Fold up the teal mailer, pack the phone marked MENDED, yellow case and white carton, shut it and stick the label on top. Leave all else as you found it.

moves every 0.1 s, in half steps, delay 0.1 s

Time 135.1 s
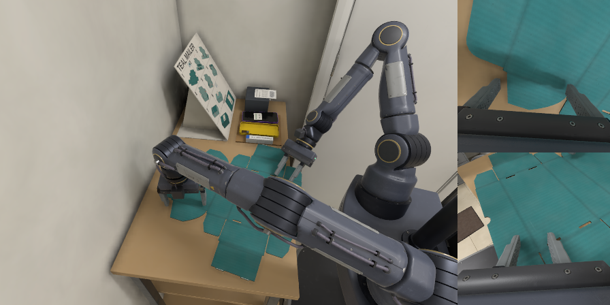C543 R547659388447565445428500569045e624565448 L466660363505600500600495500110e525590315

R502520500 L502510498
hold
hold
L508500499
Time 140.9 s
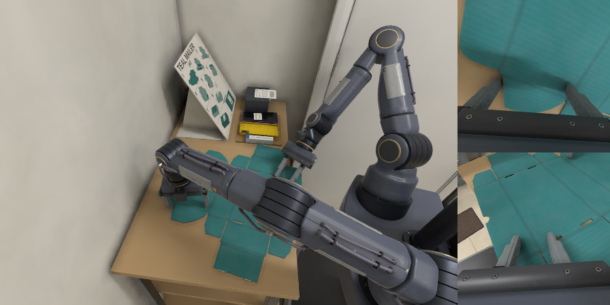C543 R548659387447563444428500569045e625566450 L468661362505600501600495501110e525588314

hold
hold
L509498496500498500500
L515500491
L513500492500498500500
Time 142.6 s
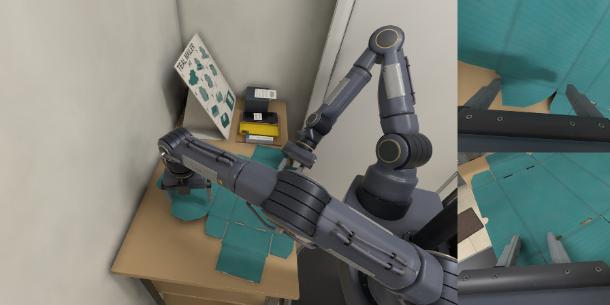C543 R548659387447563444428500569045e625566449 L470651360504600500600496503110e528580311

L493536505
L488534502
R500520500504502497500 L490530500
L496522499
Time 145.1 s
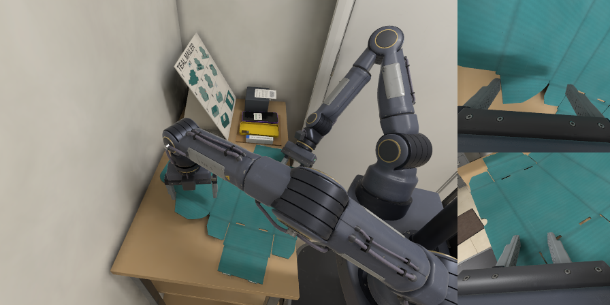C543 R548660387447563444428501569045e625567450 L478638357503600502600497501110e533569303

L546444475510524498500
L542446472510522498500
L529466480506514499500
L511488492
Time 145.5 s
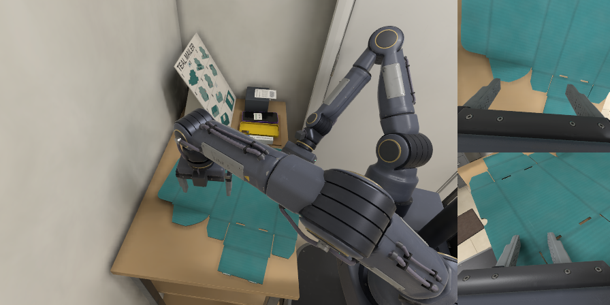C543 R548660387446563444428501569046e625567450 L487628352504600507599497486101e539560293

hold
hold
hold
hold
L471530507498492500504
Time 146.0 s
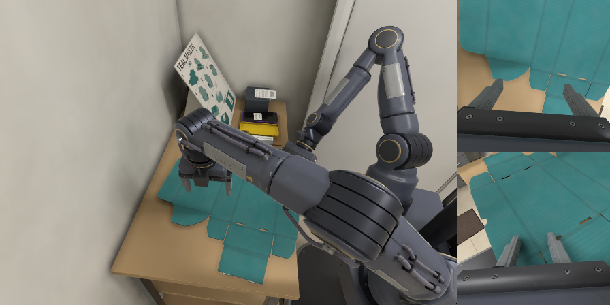C543 R548660387447563443428501569045e625567450 L486628352505600507599496486101e539560293

L438560517494484499507
L425578522491480498500
L430576519492480499509
L446578514494482501500
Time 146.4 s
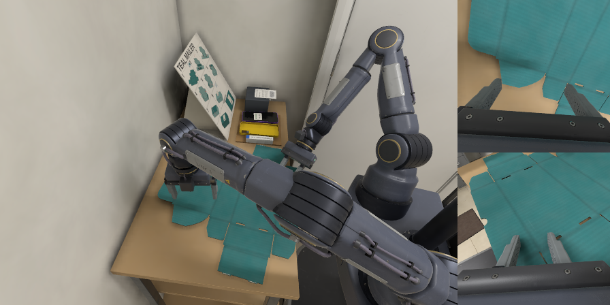C543 R548660387447563443428501569045e625567450 L474641356505600503600495497110e531571302

L464582513494486501500
L485570507
L500554502
L504538497
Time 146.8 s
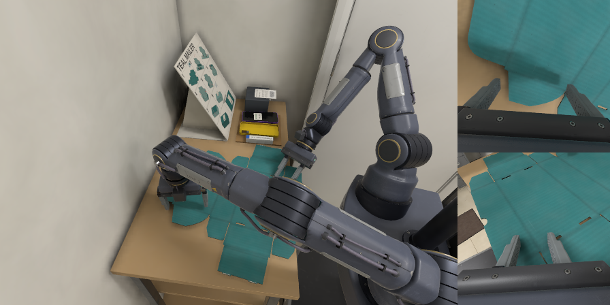C543 R548660387447563443428501569045e625567450 L468658358505600500600495505110e525585311

L504526497
hold
hold
hold
L510498500
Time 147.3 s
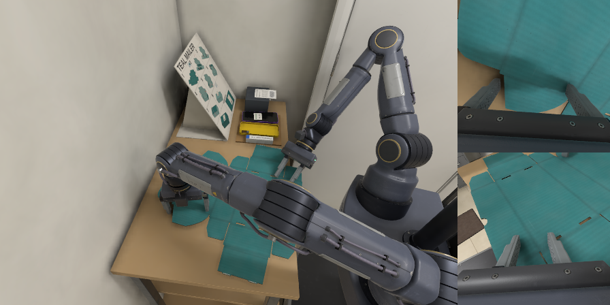C543 R548660387447563443428501569045e625567450 L468661358505600500600495505110e525585310

L518498501
L520498500
L518496499
L516490501
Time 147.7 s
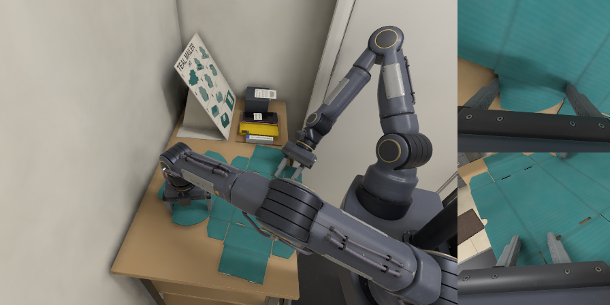C543 R548660387447563443428501569045e625567450 L470661358504600500600496506110e526582308

L515484505
L515476505
L515470505
L517466505
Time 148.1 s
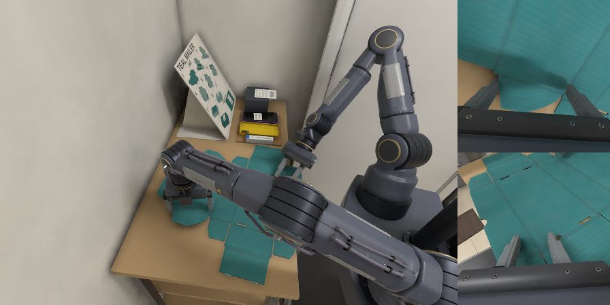C543 R548660387447563444428501569045e625567450 L471657357503600500600497507110e527579308

L517464505
L521458504
L525454504
L531448501504504497500
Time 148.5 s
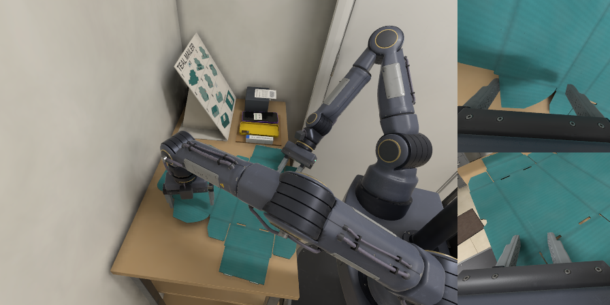C543 R548660387447563444428501569045e625567450 L473649357503600500600497507110e530574306

L534446496504508497500
L541442490506514497500e520464464
L546442485508520499491
L551442478510524498500
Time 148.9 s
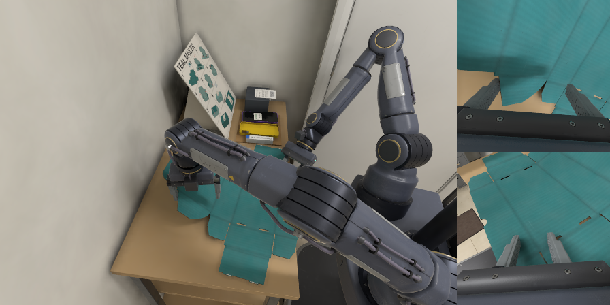C543 R548660387447563443428501569045e625567450 L478638355503600502600497502110e533568302

L551444477510524498500
L534466486506516499500
L513488496
hold
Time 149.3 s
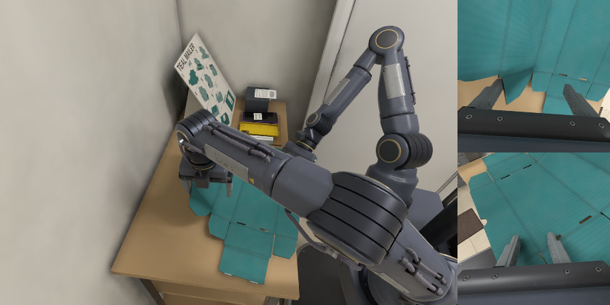C543 R548659387446563444428500569045e625567450 L487628351503600507599497488101e540559292

hold
hold
hold
L532478484506512499488
L563458468510520500477
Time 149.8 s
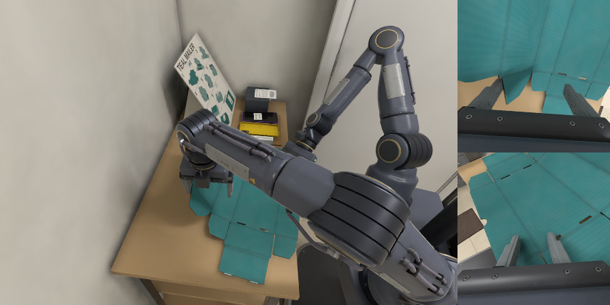C543 R548659387446563444428501569045e625567450 L488628351504600508599497486101e541558289

L584454460511520502500
L587468466507516503466
L590482471
L591496473500504498472
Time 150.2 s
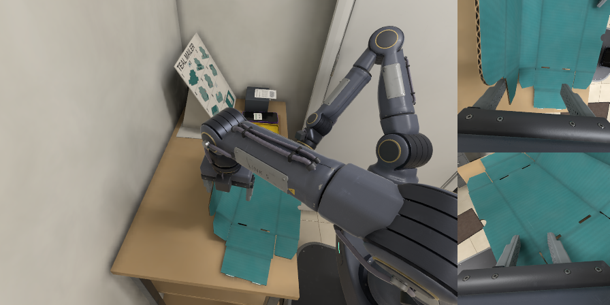C543 R548659387447563444428501569045e625567450 L505620343503599514596501473077e556548276

L587512474
L581522475500500498493
L569530479
L562536483
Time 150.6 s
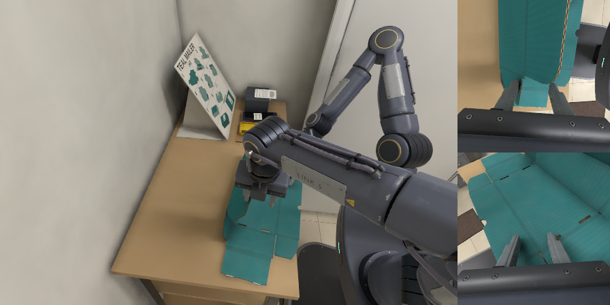C543 R548660387447563443428501569045e625567450 L521622339504599514596500472050e566544271

L556540484
L548538485
L537536489
L527530491
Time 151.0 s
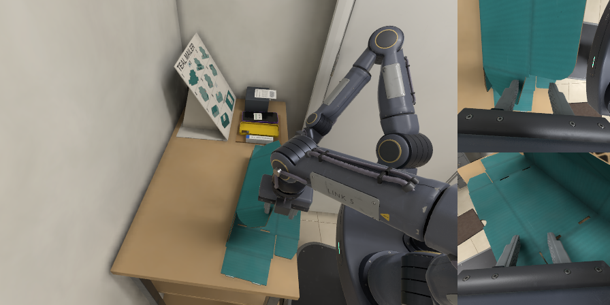C543 R548660387447563443428501569045e625567450 L535631335504599514596500473050e573542268

L517518495
hold
L490490502
L473472507
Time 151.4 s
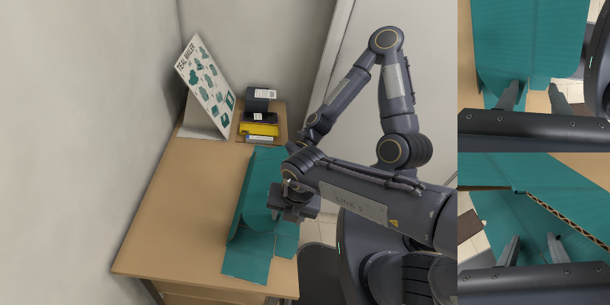C543 R548660387447563443428501569045e625567450 L537634334504599514596500472050e573542268

L455460512
L442452517500500500510
L436454518
L440460517500500500518
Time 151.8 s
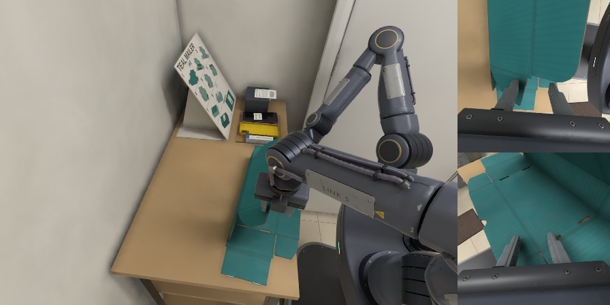C543 R548660387447563443428501569045e625567450 L528626337504599514596500473050e570543269

L440448517
R502516500508500499509 L454442517
R501502496511494496500 L507484515497500505500
R500486490515486493506 L557534514496500509503
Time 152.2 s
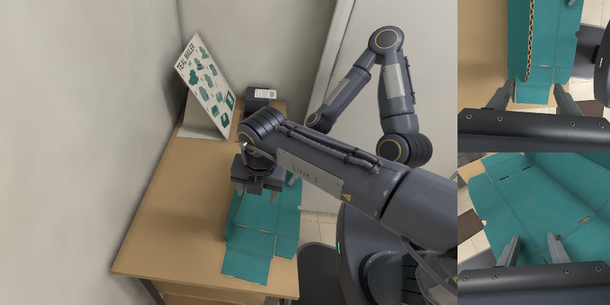C543 R548660387447564444428501569045e624564447 L516614341504599513596500473068e563544273

R485476482521478492500 L584558515494500511500
R466474482524472489482e443442421 L584562515496500511500
R443482480526466485500e425468434 L575564519496500513500
R427492479529462482481e406488440 L569568524497498515506
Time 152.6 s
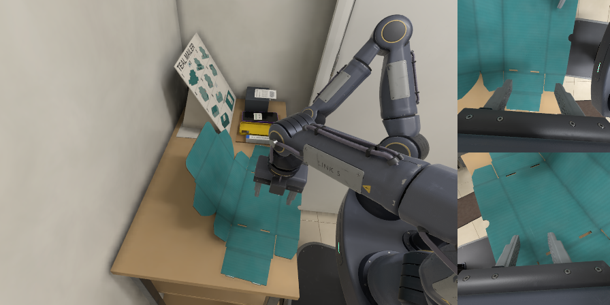C543 R542655384463575446416498555036e611553432 L533627345496600509596506473071e568542274

R417496479533460482500 L567572531499498518500
R417496481535460481500 L565574533502500520503
R446496485524474487500 L565574533500500522500
L561570532500498520500
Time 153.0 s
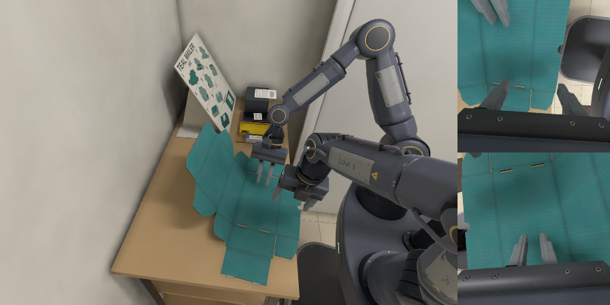C543 R525654380488590458404500528020e592554419 L546643351482598508594520473080e566542285

L542544521500498512500
L518516509501500504500
L502502500
hold
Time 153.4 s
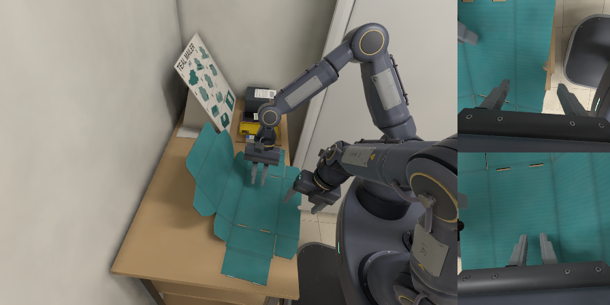C543 R525654380489591459404501527020e592554419 L554651355474596507592527473080e565542292

R499500496498500502508 L500502498
R486506466487498504500 L490524502500496500500
R473512432473498509510 L480546504500494502500
R475518440475498509500 L483544505
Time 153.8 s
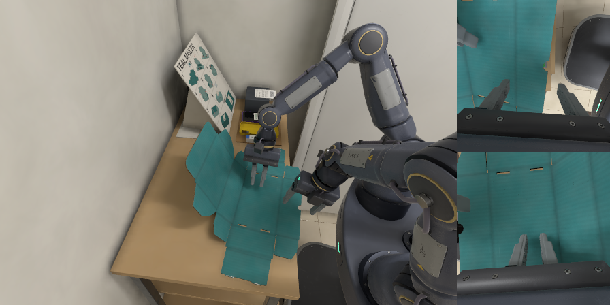C543 R522655374487587453403500526020e588558421 L552654355474596507593527475080e563543297

R485518464485498505500 L490530502
R494518481 L494520501
R501520492 L494518501
R502522498 L496512501
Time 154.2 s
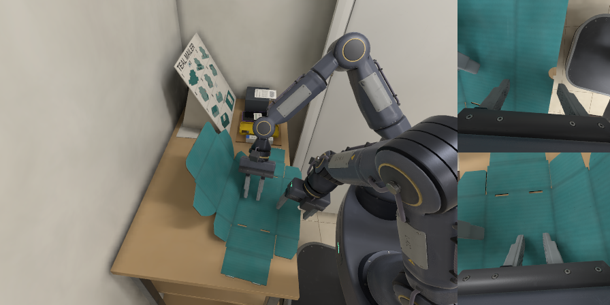C543 R519659367485582445403500525030e584562424 L549661356473596507593528476080e560545302

R502522500
R502524500 L500500498
hold
hold
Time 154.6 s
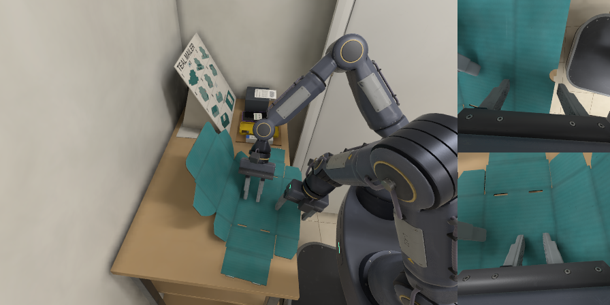C543 R519660367485581444403500525030e583563424 L549662356473596507593528476080e560546302

hold
L492496501
L487494504
L487494504
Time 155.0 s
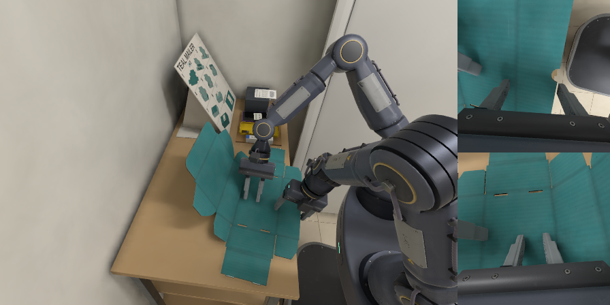C543 R519660367485581443403500525030e584563424 L547662357473596507593528476080e559546302

L491492504
L492486501502500500500
L490480502
L488474502
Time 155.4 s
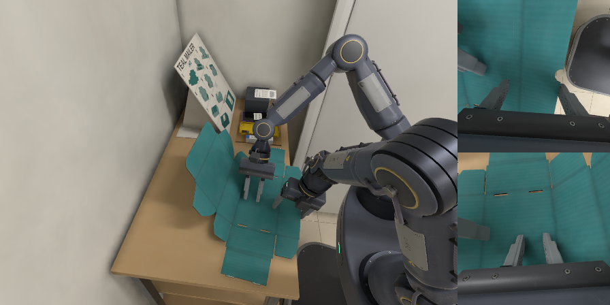C543 R519660367485581443403500525030e584563424 L547659357474596507593527475081e559546299

L488470502500500500493
L487468504499500496500
L487470504499498492484
L487472504498498488500
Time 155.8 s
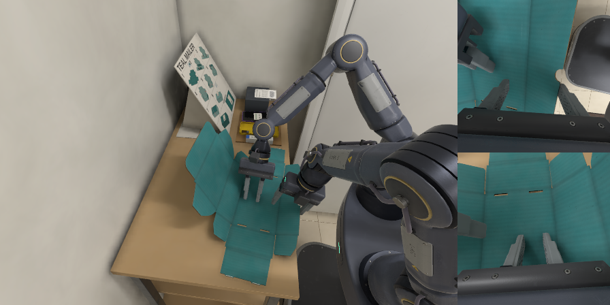C543 R519660367485581443403500525030e584563424 L545654357477597506594524475081e560545296

L487474504497500486474
L481478506498500488500
L480484504498500488489
L480486504498500488500
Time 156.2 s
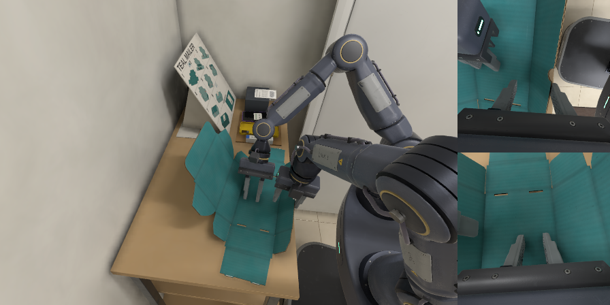C543 R519660367485581444403499525030e584563424 L543649358487599504596513475049e557546292

L478488504496498487500
L486490503
L494494503500500498500
hold
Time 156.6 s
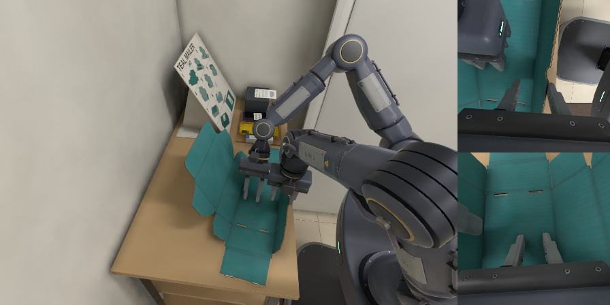C543 R519660367485581443403500525030e584563424 L540648358495600501597505475045e554548292

L498498500
L496498501502500500488
L486498503502500498500
L475496507499500496485
L467500508499500496500
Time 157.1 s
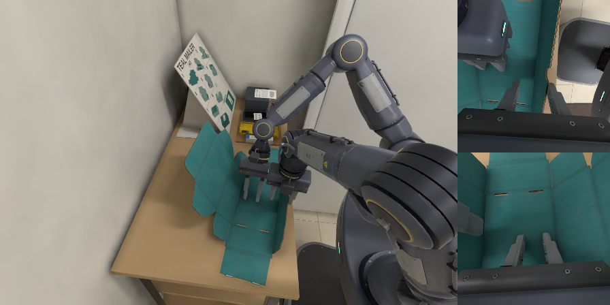C543 R519660367485581444403500525030e584563424 L539647359496600502597504475045e553548292

L463504509500500498500
L463508507500500498500e473520507
L463512507500500498500
L467516506
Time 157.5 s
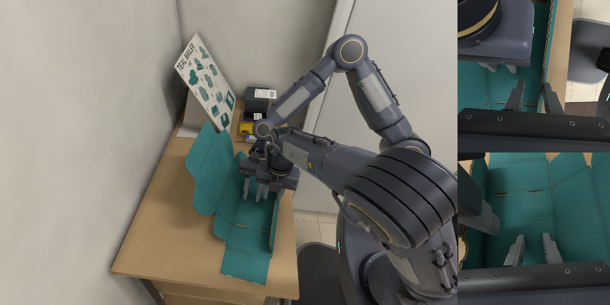C543 R519660367485581444403500525030e583563424 L532648361500600501597500474030e549552293

L470516505
L478516504
L484512503
L490508500
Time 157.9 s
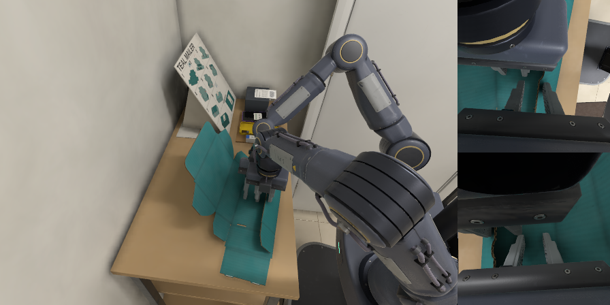C543 R519660367485581443403500525030e584563424 L527651362501600501597500474030e545555295

L496502499
L509492496
L525478491
L537464489
